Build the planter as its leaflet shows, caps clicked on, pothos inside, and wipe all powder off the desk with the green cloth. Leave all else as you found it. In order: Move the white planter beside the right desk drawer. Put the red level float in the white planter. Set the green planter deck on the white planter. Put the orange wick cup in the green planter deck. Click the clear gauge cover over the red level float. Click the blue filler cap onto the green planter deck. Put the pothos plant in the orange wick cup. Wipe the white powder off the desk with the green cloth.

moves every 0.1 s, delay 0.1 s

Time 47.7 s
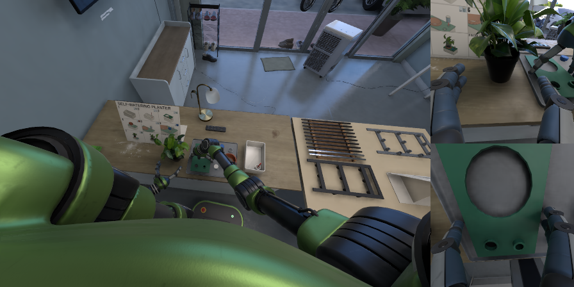C563 R480732341500600499599500488126t500422644i512577646m488576645e538643271 L431717323518526595598500481124t500571646i512430647m488430646e469652248 E511562

hold
Rt500504501i500493501m500497501
Rt500505501
Rt500503501i500496500m500497501
Rm500493501
Rt500501501i500500501
Rt500502501i500498501m500499500
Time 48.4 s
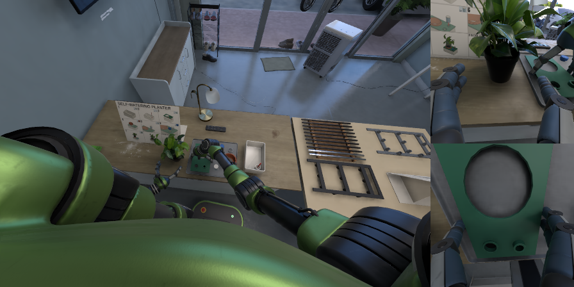C563 R480732341500600500599500488126t500425645i512572646m488572646e538643271 L431717323518526595598500481124t500571646i512430647m488430646e469652248 E511562

Rt500509503i500493502m500497502
Rt500516505i500488503m500492503
Rt500520505i500486503m500486504
R501494499
R501488499i500485504
R500482499m500486504
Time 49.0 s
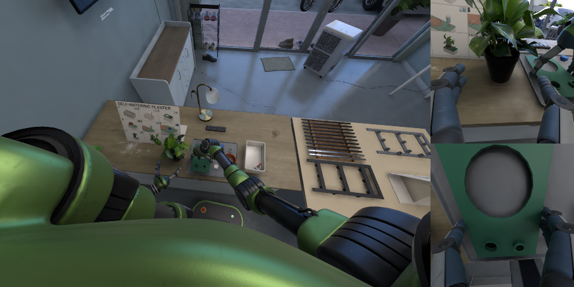C563 R480732341500600499599500488125t500428646i512571646m488571647e539643271 L431717323518526595598500481124t500571646i512430647m488430646e469652248 E511562

R500480499t500516505i500484504
R500483499
R500486499
hold
R501495499
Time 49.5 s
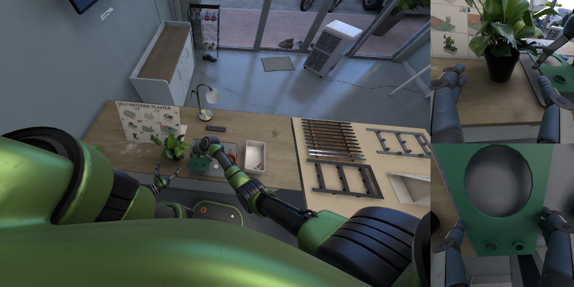C563 R480725341500600500599500488126t500428646i512570647m488570647e540644268 L431717323518526595598500481124t500571646i512430647m488430646e469652248 E511562

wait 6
R501499499
hold
hold
R506490500
R514482500500500501500
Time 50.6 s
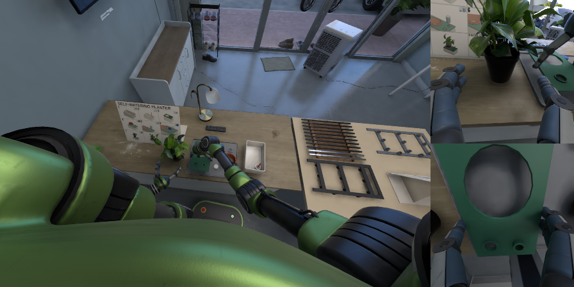C563 R480725341500600500599500488126t500428646i512570647m488570647e540645268 L431717323518526595598500481124t500571646i512430647m488430646e469652248 E511562

R533476501499501501500
R551476501499501502500
R566478500499502502500
R573479499499502502500
R575479497
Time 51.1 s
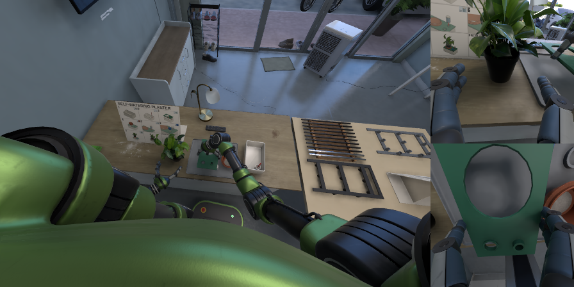C563 R496716342498600499599502487126t500428646i512570647m488570647e547648263 L431717323518526595598500481124t500571646i512430647m488430646e469652248 E511562

R575479497500502500500
R574479496500501499500
R574480495
R574480495
R575480497
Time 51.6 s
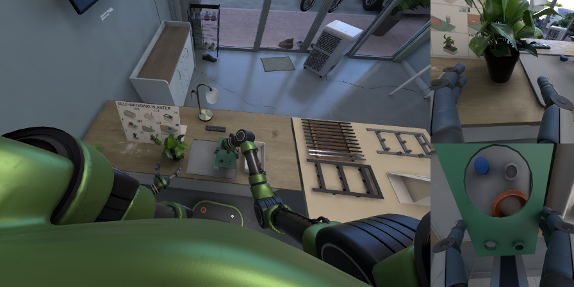C563 R525709341497600499599503485126t500428646i512570647m488570647e557651254 L431717323518526595598500481124t500571646i512430647m488430646e468652248 E511562

R575480498
R575479499500501499500
R575480498
R573483496
R563492495
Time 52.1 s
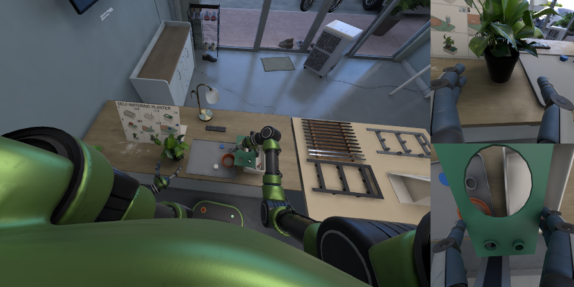C563 R554701340497600499599503484126t500428646i512570647m488570647e562652252 L431717323518526595598500481124t500571646i512430647m488430646e468652248 E511562

R550502495
R532510496 L500500499
R517512497
R506510498
hold
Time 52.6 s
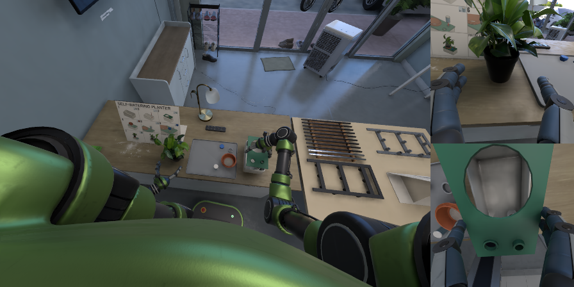C563 R570703339497600499599502484126t500428646i512570647m488570647e566651254 L431717323518526595598500481124t500571646i512430647m488430646e468652248 E511562

hold
Rt500516504i500483504m500487503
R500499499
hold
R500500500
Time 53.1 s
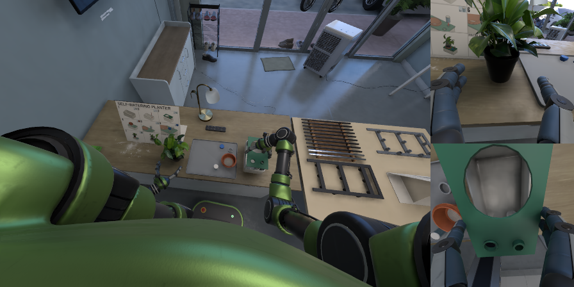C563 R570704339498600499599502484126t500427646i512570647m488570647e566651254 L431717323518526595598500481124t500571646i512430647m488430646e468652248 E511562

R499502501500500499500
R499506502499500500500
R499512501499500501500
R499517500498500503500
R498520498498500504500
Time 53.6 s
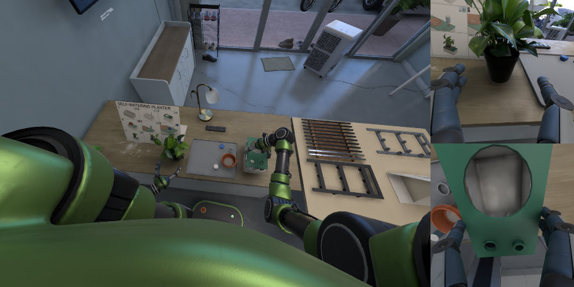C563 R570706339498600498599502484125t500427646i512570647m488570647e566651254 L431717323518526595598500481124t500571646i512430647m488430646e468652248 E511562

R498519498498500504500
R498516498
R501511500
R505506503
R507503504
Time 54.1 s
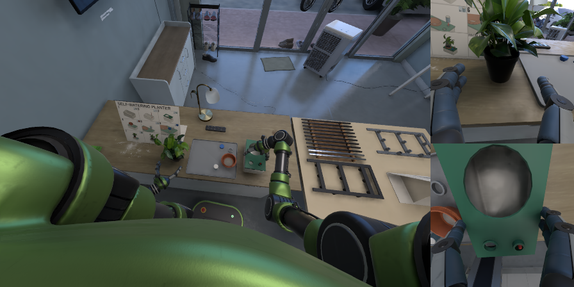C563 R569713339494600495599505484125t500427646i512570647m488570647e567651256 L431717323518526595598500481124t500571646i512430647m488430646e468652248 E511562

R506502503
R503503501
R501504500501500498500
R499506499502500496500
R497507498503500495500i500486503m500490503
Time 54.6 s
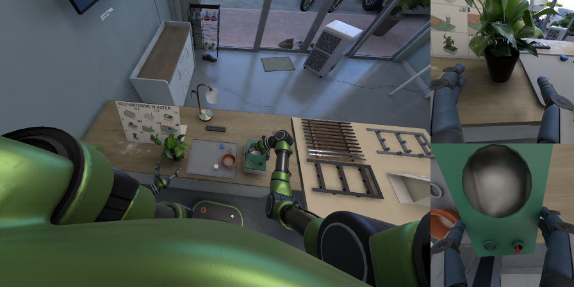C563 R571714340494600495599505484126t500426645i512569647m488569647e568650258 L431717323518526595598500481124t500571646i512430647m488430646e468652248 E511562

R497506498503500496500
R498504498502500497500
hold
hold
hold
